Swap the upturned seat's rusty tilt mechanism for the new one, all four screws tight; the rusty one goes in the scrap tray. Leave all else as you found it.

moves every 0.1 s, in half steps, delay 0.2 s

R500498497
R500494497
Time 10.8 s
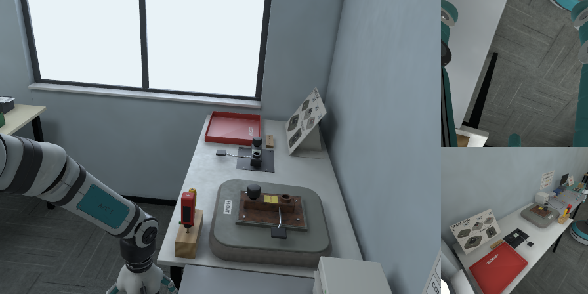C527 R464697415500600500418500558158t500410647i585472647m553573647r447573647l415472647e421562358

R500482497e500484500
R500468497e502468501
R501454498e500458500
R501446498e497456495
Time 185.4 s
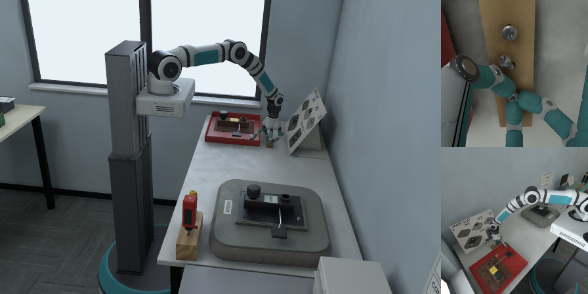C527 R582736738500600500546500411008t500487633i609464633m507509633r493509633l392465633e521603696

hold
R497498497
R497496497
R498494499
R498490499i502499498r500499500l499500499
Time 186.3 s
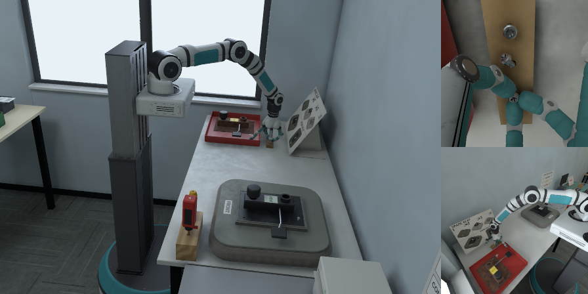C527 R582735738500600500546500411008t500488632i606466636m507509632r493510633l393465635e520602696

R498468487
R499454473501504498500
R500450442500510500500
R500454413500514500500
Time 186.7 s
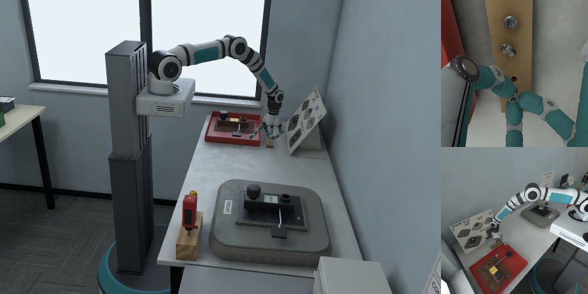C527 R582729736500600500546500411008t500488632i605466636m507509632r493510633l394465635e520597695

R501460396500516500500
R501468393500518500500
R501474393499520502500
R501478393499520502500
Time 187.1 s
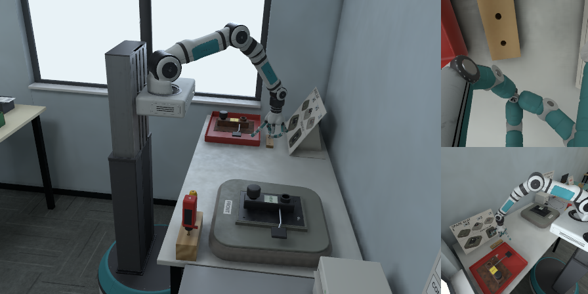C527 R583720718500600501536500407008t500488632i605466636m507509632r493510633l394465635e521583687

R501480391500522500500
R501480391500522500500
R501482391499524502500
R501484391499524502500
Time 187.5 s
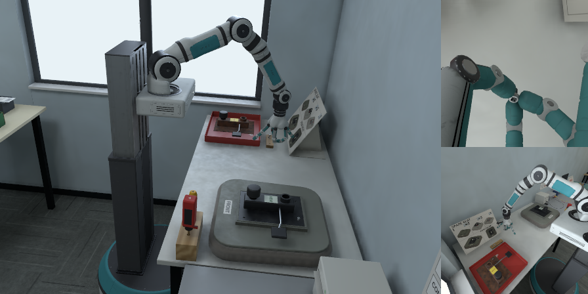C527 R583716695500600501521501402008t500488632i605466636m507509632r493510633l394465635e523574674

R501486391499526502500
R501486391500526500500
R501488391498526499500
R498490391497526500500
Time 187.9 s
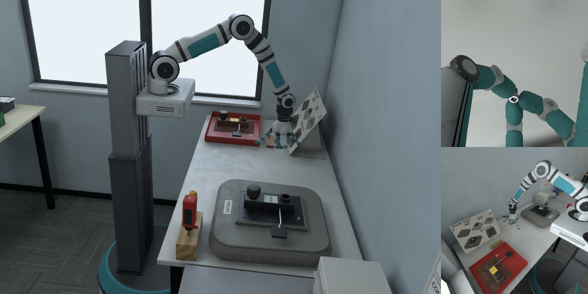C527 R584713672499600501502501400008t500488632i605466636m507509632r493510633l394465635e524569662

R501488391499528502500
R501490391500528500500
R501492391498526499500
R501492391498526499500
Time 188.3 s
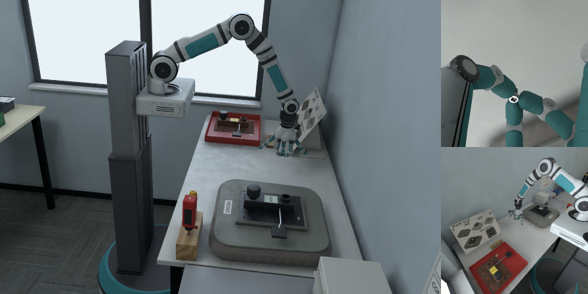C527 R585711648499600501482501402008t500488632i605466636m507509632r493510633l394465635e524567649

R501492391499526502500m499500500r502499499
R500492389499524502500
R501494391500524500500
R501494391498524499500
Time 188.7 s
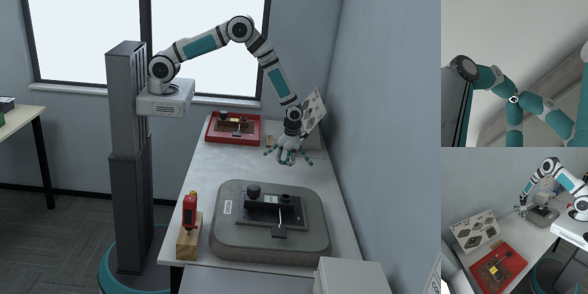C527 R585710625499600501464500407008t500488632i605466636m507510633r493510633l394465635e523567636

R501494391498522499500
R501496391500520500500m499499499
R501498391499520502500
R501498391497518500500
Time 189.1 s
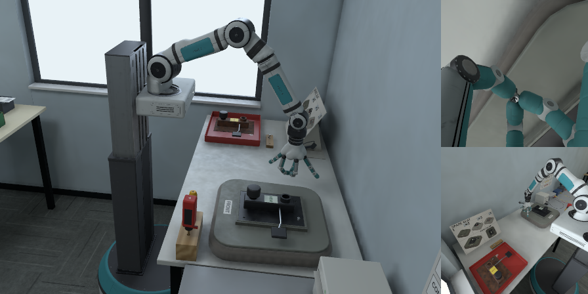C527 R586709602500600501448501414008t500488632i605466636m507510633r493510633l394465635e522569623

R501500393498516499500
R502502399500514500500
R502506418500512500500
R500508442498508499500
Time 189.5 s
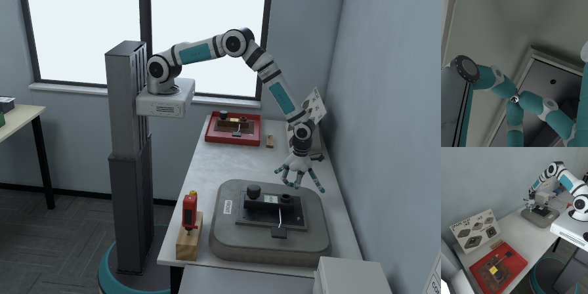C527 R587709578499600501438500422008t500488632i605466636m507510633r493510633l394465635e520575612

R498504472
R498498490
hold
hold
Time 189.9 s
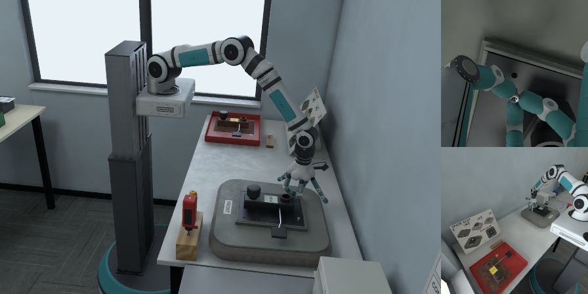C527 R587711568499600501434500425008t500488632i605466636m507510633r493510633l394465635e520581605

R497514503
R497528503
R497530503
R499522502498500499500
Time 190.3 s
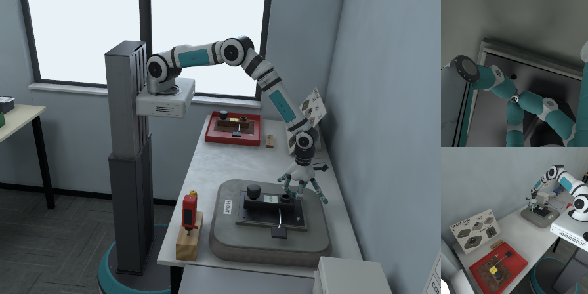C527 R587713568499600501434500425008t500488632i605466636m507510633r493510633l394465635e520582605

R499514502
R499508502
R500506500
R497504500
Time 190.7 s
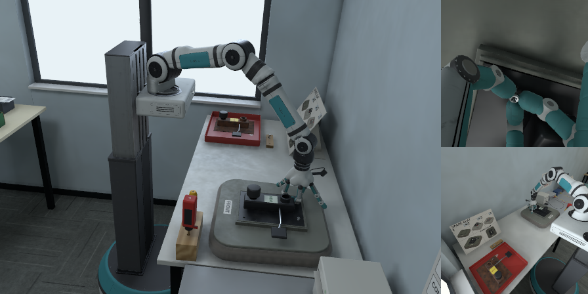C527 R587717568500600500434500425008t500488632i605466636m507510633r493510633l394465635e521585605

R497502500
hold
hold
Rr501498498
hold
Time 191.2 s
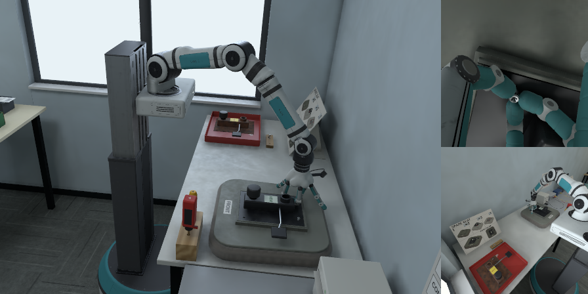C527 R587719568500600500434500425008t500488632i605466636m507510633r493510633l394465635e521586605

hold
R499500502
hold
hold
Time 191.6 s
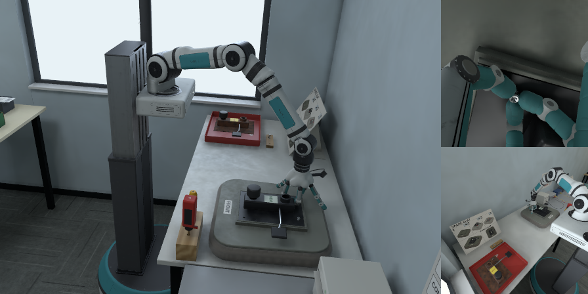C527 R587719568500600500434500425008t500488632i605466636m507510632r493510632l394465635e521586605

hold
Rt500501500i502500499r500499499l499500499
Rt500501500i501500500m500499500r500500501l499500500
Rt500499500m500501500r500501500
Rm501501500r500501500
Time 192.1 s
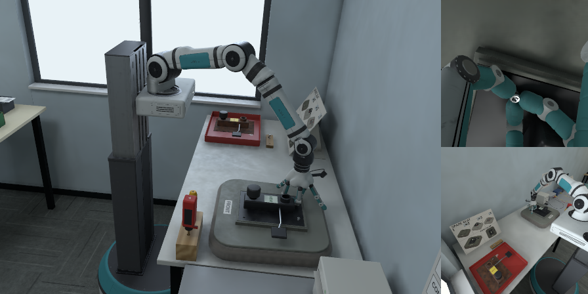C527 R587719568500600500434500425008t500488632i605466636m507510633r493509632l394466636e521587605

Rt500498500m501501500r499501500l500499500
Rt500498500m501501500r499501500l500499500
Rt500496500m503504500r497503500
Rl499500500
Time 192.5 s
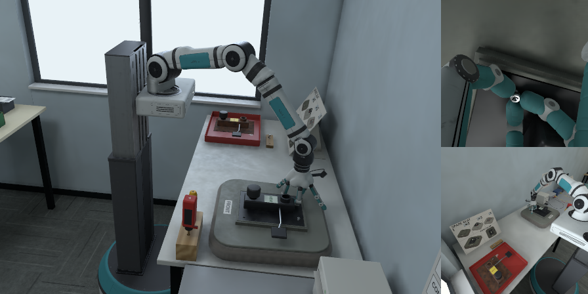C527 R587719568500600500434500425010t500487632i605466636m508511633r493511632l394465635e521587605

Ri503499498m502503500l498500499
Rt500499500i505498495r499502500l496499496
R497496500t500499500l495499496
R497492500i506498495
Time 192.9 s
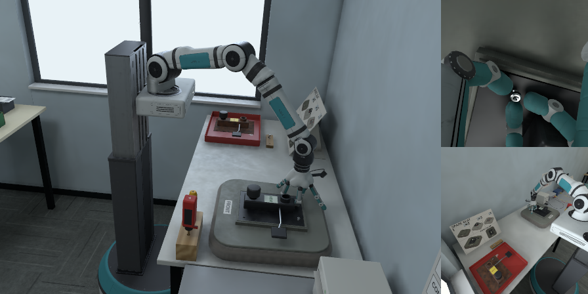C527 R587719568500600500434500425018t500483633i605466636m511514633r490513632l393465635e521587605

R497486500
R499480502i503499497l496499497
R499470507500498500500
R500460518500494500500
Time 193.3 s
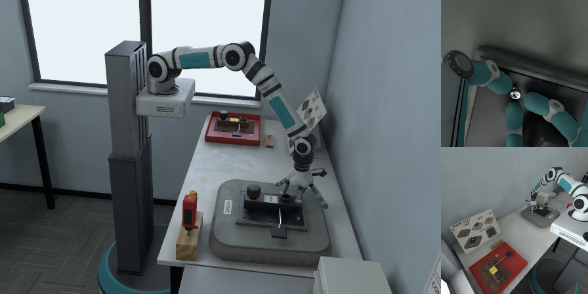C527 R587718568500600500434500425020t500482633i612464630m511515633r490514632l390464632e521586605

R497460544500486500500
R498466577500476500500
R497476602500468500500
R496484610500464500500
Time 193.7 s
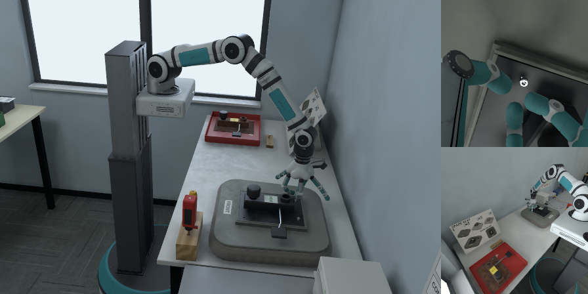C527 R587711572500600500438500422020t500482633i612463629m511515633r490514632l388464630e520579608

R495490611502462501500
R498494611502458501500
R496498612500454500500
R495502611500452500500
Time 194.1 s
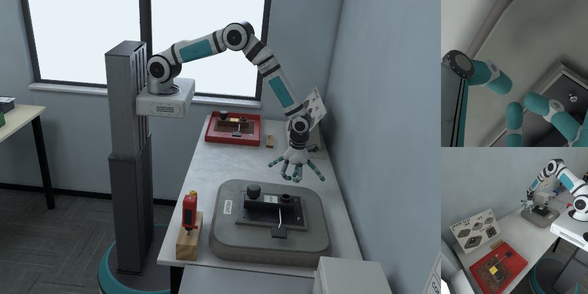C527 R586707595500600500460500408020t500482633i612463629m511515633r490514632l388464629e521570619

R496502610502450501500
R498504611503448500500
R498504611503446500500
R496506610500444500500
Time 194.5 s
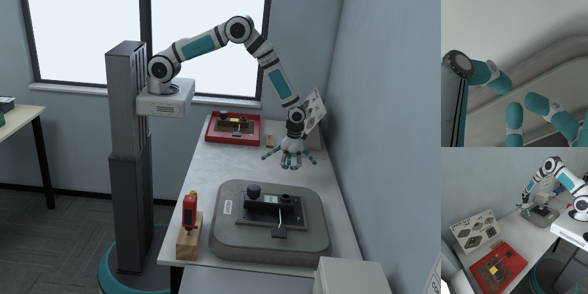C527 R586708619500600499495499400020t500482633i612463629m511515633r490514632l388464629e522566632

R496506610500442500500
R496508610500442500500
R495508608503442500500
R496508610503442500500
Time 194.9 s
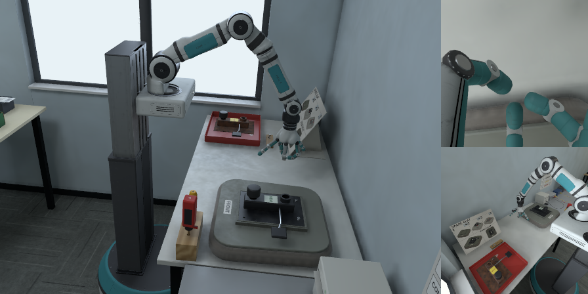C527 R586709643500600499536499407020t500482633i612463629m511515633r490514632l388464629e523566645

R496508610502440501500
R497510608500440500500
R496510607501442498500
R495512608503444500500
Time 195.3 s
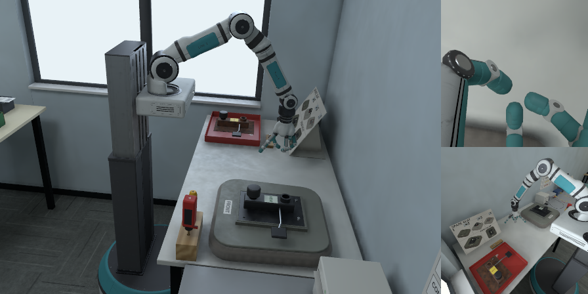C527 R585711667500600499572500431020t500482633i612463629m511515633r490514632l388464629e524568658

R495512608502444501500
R497512608501444498500
R497512608501446498500
R497512608501450498500
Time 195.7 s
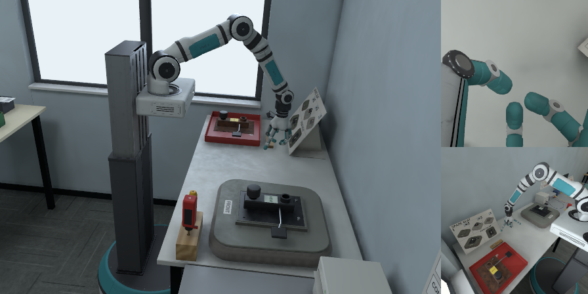C527 R585714691500600499595500468020t500482633i612463629m511515633r490514632l388464629e523572671

R497514608502452501500
R495514608502452501500
R495514608501456498500
R496516607501460498500
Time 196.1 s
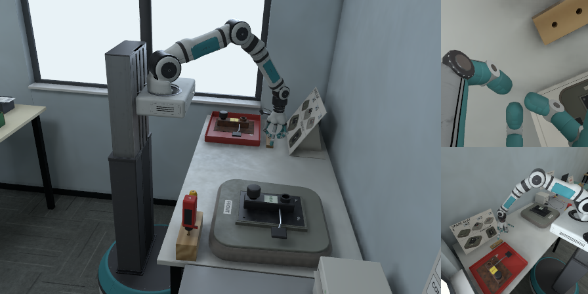C527 R584718714500600499600500506020t500482633i612463629m511515633r490514632l388464629e522580683

R496518607503462500500
R497520605503466500500
R498518592501472498500
R496518570501480498500
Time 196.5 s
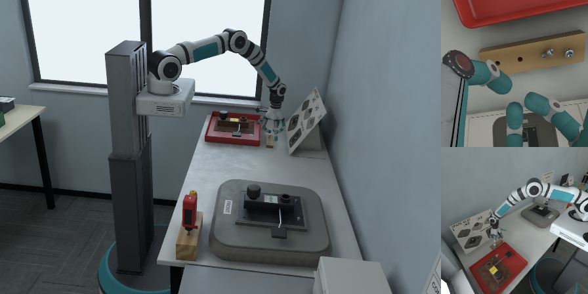C527 R584722738500600500593500536020t500482633i612463629m511515633r490514632l388464629e519592695

R496512541501488498500
hold
R499498502
hold
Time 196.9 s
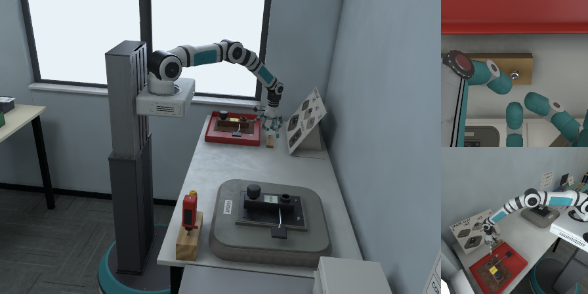C527 R583726754500600500586500551020t500482633i612463629m511515633r490514632l388464629e517605701

hold
R498518493502500501500
R499538492
R498542493
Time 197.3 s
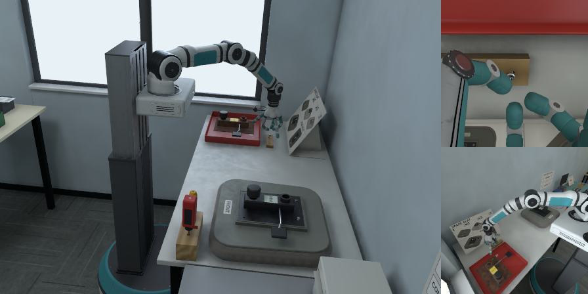C527 R583726754500600500586500551020t500482633i612463629m511515633r490514632l388464629e517605701

R498530496
R497520497
R497514497
hold
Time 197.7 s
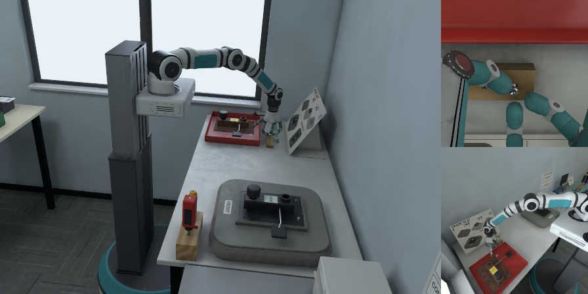C527 R583734753500600500586500551020t500482633i612463629m511515633r490514632l388464629e517613701

hold
Rt500501500m499499500r501499500
Rt500505500m497496500r503496500
hold
Rt500504500m497496500r503496500
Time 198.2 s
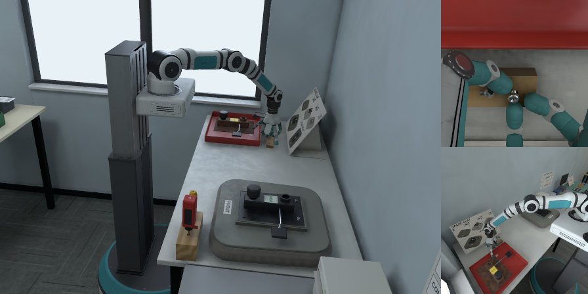C527 R583736753500600501586500551018t500483632i612463629m510514632r490514632l388464629e517615701

Rt500505500m497496500r503496500
Rm497496500
Rt500499500m499498500r499500500
Rt500501499i499501502m499499499r501499499l502500501
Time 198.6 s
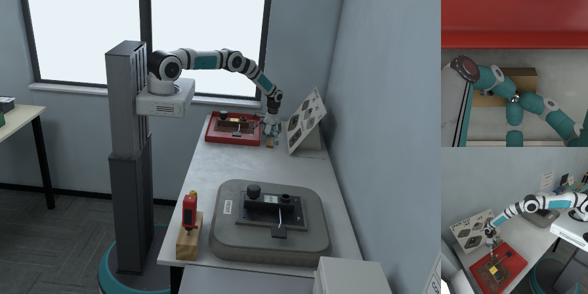C527 R583736753500600501586500551008t500488633i612463629m507510633r493510633l388464629e517615701

Ri498501502l504501503
Ri496501504m500500499l504501504
Ri495501504r501499499l502501502
Ri495501504l503501503
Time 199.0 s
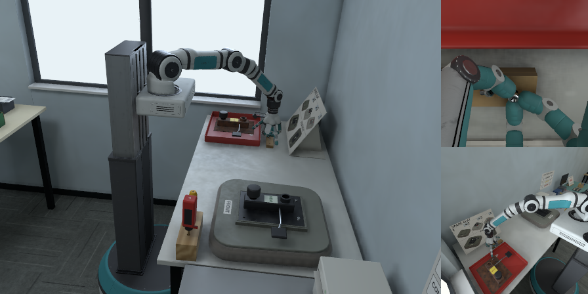C527 R583736753500600501586500551008t500488633i611464631m507509633r493510633l390464631e517615701

Rt500501499i497501502l501501501
hold
R498498499i499501501
R498496499
R498494499
R497490497
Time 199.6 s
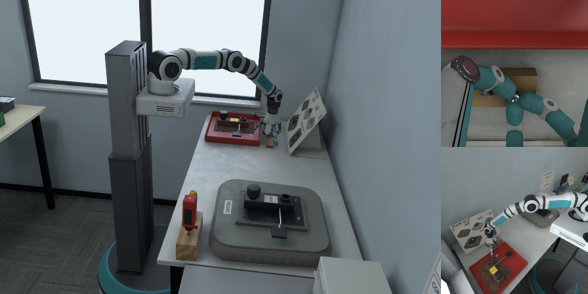C527 R583736753500600500586500551008t500488632i606465635m507510632r493510632l393466635e517615701

R497488497
R498486499
R498484499
R498478499
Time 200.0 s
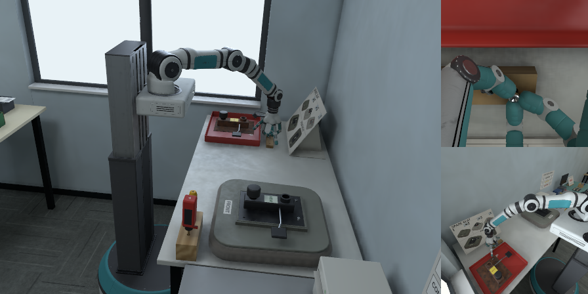C527 R583735753500600500586500551008t500488632i606466635m507510632r493510632l393466635e517613701

R497460497
R497438495
R496412492
R496396486
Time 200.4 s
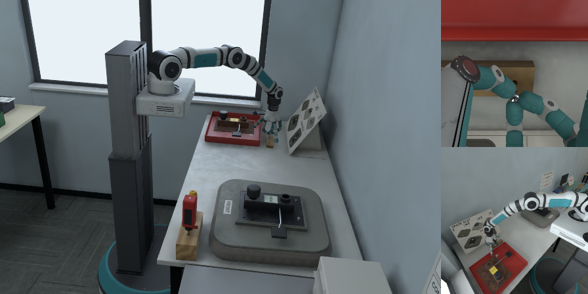C527 R583730753500600500586500551008t500488632i605466635m507510632r493510632l393466635e517609701

R494388479499502502500
R491390471
R487396457499502502500
R484410442500502500500
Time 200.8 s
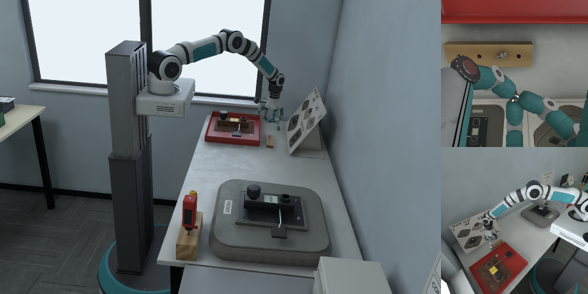C527 R583710751500600501586500551008t500488632i605466635m507510632r493510632l393466635e516589699

R481440424500504500500
R479470411499506502500
R475490400499506502500
R474496394499508502500
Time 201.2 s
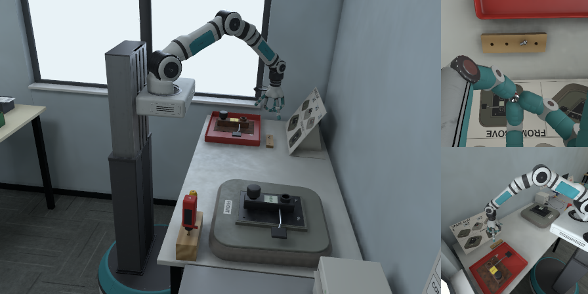C527 R580692739500600501587499549008t500488632i605466635m507510632r493510632l393466635e512569691

R473498390500508500500
R471498389500508500500
R471498389499508502500
R474496389497510500500
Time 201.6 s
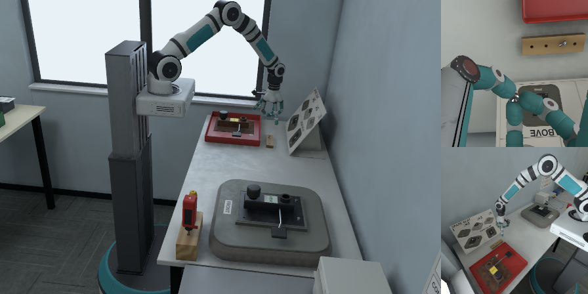C527 R575691717500600501590500544008t500488632i605466635m507510632r493510632l393466635e509558680

R474498389498510499500
R471498389500510500500
R471498389499512502500
R471498389499512502500
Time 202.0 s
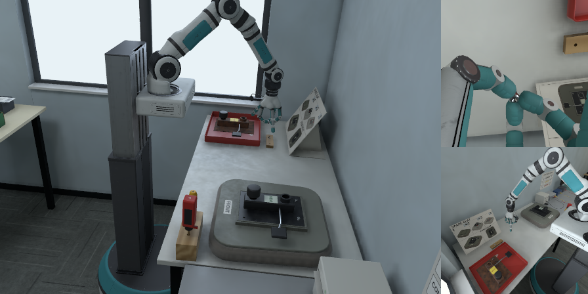C527 R570691693500600501593500538008t500488632i605466635m507510632r493510632l393466635e507550669

R474498389498510499500
R474498389498510499500
R473498390499512502500
R471498389499512502500
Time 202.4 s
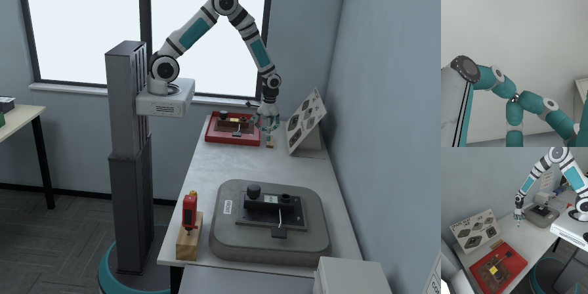C527 R564691670500600501595500530008t500488632i605466635m507510632r493510632l393466635e505545657

R471498389497512500500
R471498389498512499500
R474498389500512500500
R474498389499510502500
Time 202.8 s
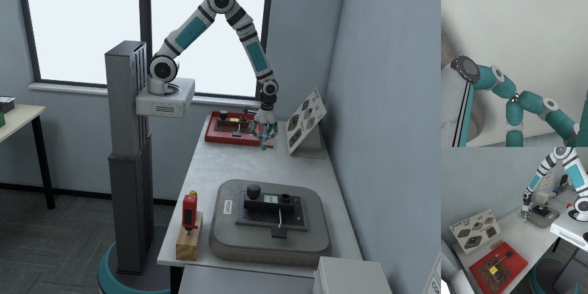C527 R559691646500600501598500522008t500488632i605466635m507510632r493510632l393466635e503542646

R473500390497510500500
R473498390498512499500
R471498389500512500500
R471498389499510502500
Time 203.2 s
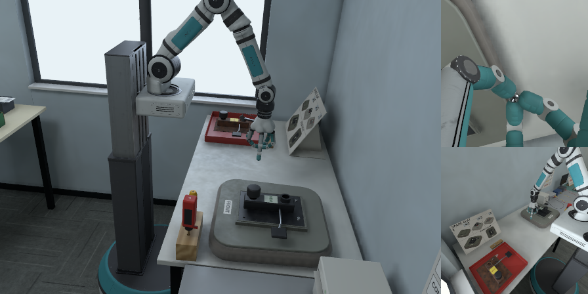C527 R553691623500600501599500514008t500488632i605466635m507510632r493510632l393466635e500542634

R473500390497510500500
R474500391497510500500
R474498389499510502500
R473498390499510502500
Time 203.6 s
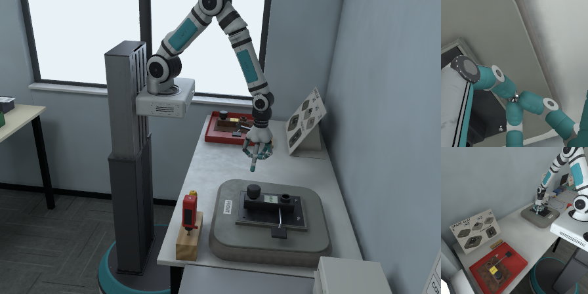C527 R548691599500600501600500506008t500488632i605466635m507510632r493510632l393466635e497542622

R473498390498510499500
R473498390498508499500
R473498390497508500500
R474500391497508500500
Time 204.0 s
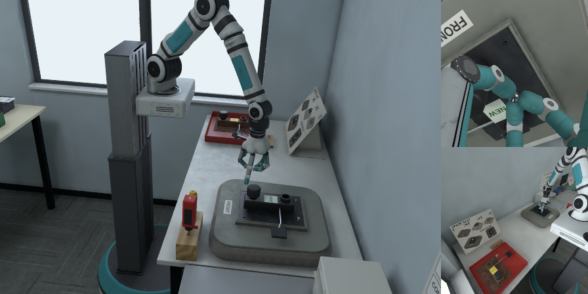C527 R542691575500600501600500498008t500488632i605466635m507510632r493510632l393466635e494545611

R475514397499506502500
R475530406500506500500
R481558424
R484578445
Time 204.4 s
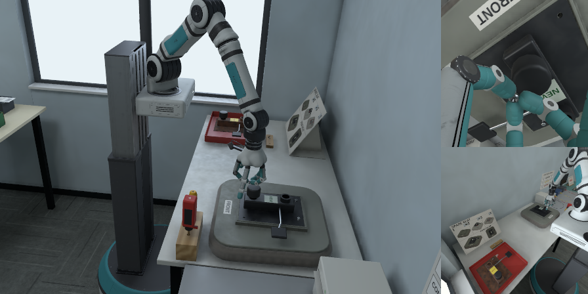C527 R537692552500600501600500493008t500488632i605466635m507510632r493510632l393466635e492551599

R491576471497502500500
R496558489
R497530500
R499508502
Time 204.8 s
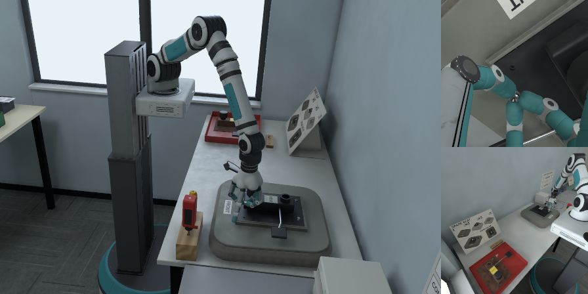C527 R534706539500600501600500491008t500488632i605466635m507510632r493510632l393466635e494564588

hold
hold
R499514504
R499528504
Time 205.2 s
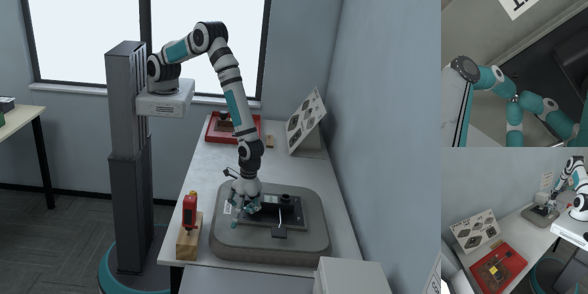C527 R534711538500600500600500491008t500488632i605466635m507510632r493510632l393466635e495567587

R499528504
R497520503
R497514503
R499510502
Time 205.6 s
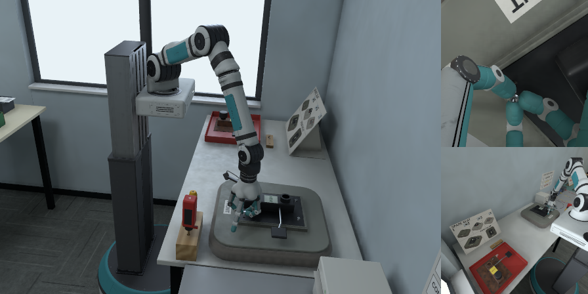C527 R534715539500600500600500491008t500488632i605466635m507510632r493510632l393466635e496570585

R499506502
R499504502
hold
hold
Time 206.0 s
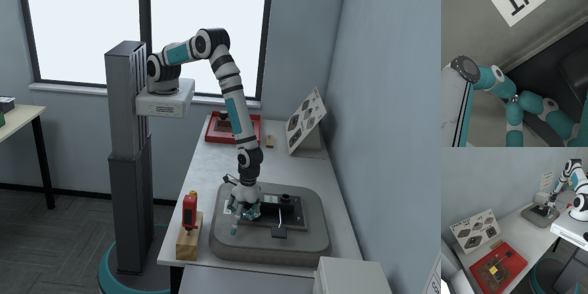C527 R534718539500600500600500491008t500488632i605466635m507510632r493510632l393466635e497572585

hold
R499500502
R497502500
hold
hold
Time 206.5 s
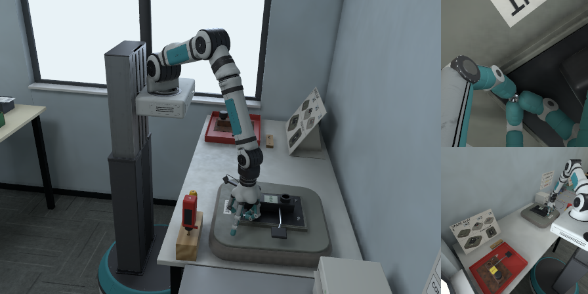C527 R534719539500600500600500491008t500488632i605466635m507510632r493510632l393466635e497572584

R499498502
hold
Rm499500500l499499499
Rt500501500l499500500
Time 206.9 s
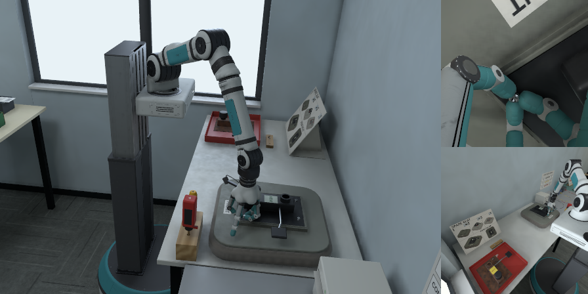C527 R534719539500600500600500490008t500488632i605466635m507510632r493510632l393466635e497573584

Rt500499500m500501500r500501500
Rm501501500r499501500
Rt500498500r499501500l501500501
Rm501501500r499501500l502501502
